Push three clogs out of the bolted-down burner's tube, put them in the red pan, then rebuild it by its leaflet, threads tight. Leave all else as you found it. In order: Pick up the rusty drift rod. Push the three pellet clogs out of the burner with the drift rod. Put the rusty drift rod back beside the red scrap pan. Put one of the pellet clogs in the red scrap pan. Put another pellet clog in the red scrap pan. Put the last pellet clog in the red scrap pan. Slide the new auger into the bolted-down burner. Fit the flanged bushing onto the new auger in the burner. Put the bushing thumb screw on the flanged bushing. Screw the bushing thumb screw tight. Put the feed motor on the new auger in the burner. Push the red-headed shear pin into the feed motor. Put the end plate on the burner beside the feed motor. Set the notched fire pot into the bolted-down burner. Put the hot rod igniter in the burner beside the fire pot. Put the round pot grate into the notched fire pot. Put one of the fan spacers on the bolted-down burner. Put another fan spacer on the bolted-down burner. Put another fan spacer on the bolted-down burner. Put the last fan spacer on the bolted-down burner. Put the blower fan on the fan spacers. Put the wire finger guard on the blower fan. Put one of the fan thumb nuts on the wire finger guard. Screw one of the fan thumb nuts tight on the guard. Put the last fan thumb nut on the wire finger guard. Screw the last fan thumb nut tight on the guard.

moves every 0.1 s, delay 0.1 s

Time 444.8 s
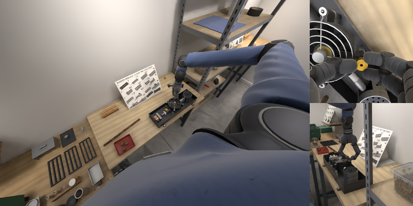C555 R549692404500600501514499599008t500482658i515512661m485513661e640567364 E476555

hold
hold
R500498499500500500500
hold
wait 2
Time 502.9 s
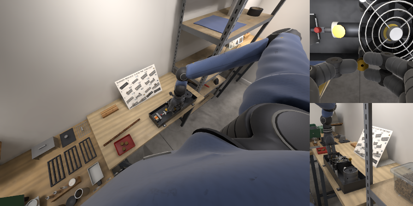C555 R543692368500600501592500540009t500482658i515512659m485514660e639557366 E476555

R500498498500548500500t500509496m500491496
R500499498500548500500
R499499498500549500500e504503497
R499499498500549500500
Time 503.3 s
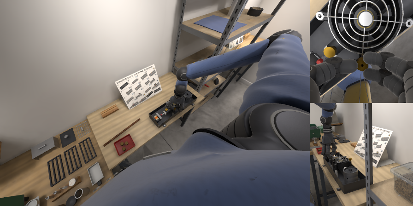C555 R544692368500600501595500469008t500482658i515512660m485514661e640558366 E476555

R499499498500548500500e503501498
R499499497501549500500
R499499497501549500500
R499499497500549500500e504503497
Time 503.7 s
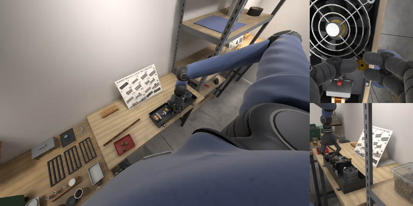C555 R544692368500600501550501413008t500482658i515512660m485514661e640559365 E476555

R499499497500548500500
R499499498500548500500e502501498
R499499498500549500500
R499499498500549500500
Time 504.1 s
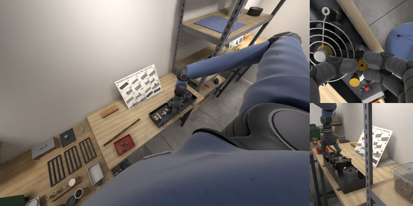C555 R544692368500600501480501402008t500482658i515512660m485514661e641560365 E476555

R499499498500549500500e503503497
R499499498501549500500
R498499498501548500500
R498499498500548500500e504501498
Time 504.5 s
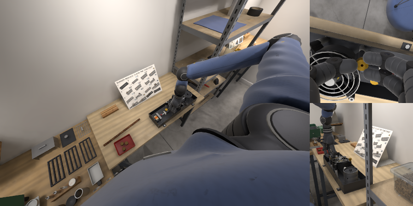C555 R544692368500600501420501440008t500482658i515512660m485514661e641561364 E476555

R499499498500549501500
R498499498500549500500
R499499498500548500500e502501498
R498499498500548500500
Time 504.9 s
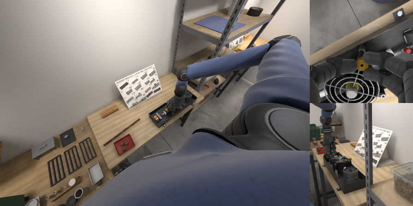C555 R544692368500600501400500500008t500482658i515511660m485514661e642562364 E476555

R499499498500549500500
R499499498500549500500
R499499498500549500500e502501498
R499499498500549500500
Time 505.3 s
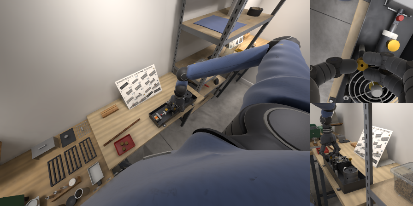C555 R544692367500600501432499573008t500482658i515511660m485514661e642563364 E476555

R499500498500548500500
R499500498500548501500e503502496
R499499499500536501500
R499499499500517500500
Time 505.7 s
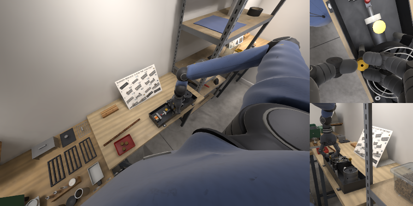C555 R544692367500600501490499599008t500482658i515511660m485514661e642564363 E476555

hold
Rt500508496i500495497m500492496
Rt500509495i500494496m500491495
Rt500507496i500496497m500493496
Rt500501499i500502499m500500498
Rt500495501i500509500m500506499
Rt500494501i500511500m500508499
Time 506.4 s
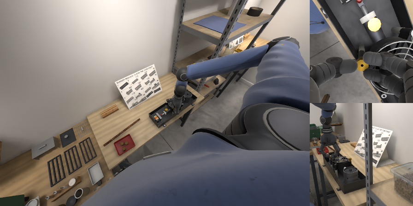C555 R544692367500600501493499600009t500482658i515513659m485515660e642564364 E476555

Rt500493501i500511501m500508500
Rt500496500i500505501
R500499498t500499499m500502500
hold
